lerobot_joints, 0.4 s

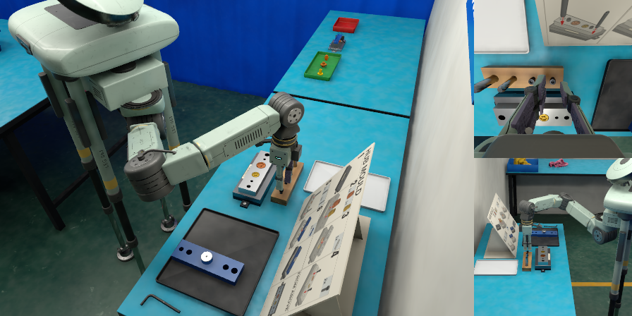R joints 32 104 -76 108 -72 99 -125, 637 185 877, 0 0 -100, 41 -91 0, 26. Torso joints 544. Base. Camera 1137 -389 1620, -59 48 -65, 66 75 -4
{"j1.pos": 32.1, "j2.pos": 103.9, "j3.pos": -75.7, "j4.pos": 108.2, "j5.pos": -72.0, "j6.pos": 99.0, "j7.pos": -125.0, "grip.pos": 22, "t1.pos": 543.6, "forward.pos": 0.0, "left.pos": 0.0, "turn_left.pos": 0.0}

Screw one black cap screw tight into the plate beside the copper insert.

{"j1.pos": 32.4, "j2.pos": 102.3, "j3.pos": -77.7, "j4.pos": 109.8, "j5.pos": -74.1, "j6.pos": 97.3, "j7.pos": -124.5, "grip.pos": 22, "t1.pos": 543.7, "forward.pos": 0.0, "left.pos": 0.0, "turn_left.pos": 0.0}
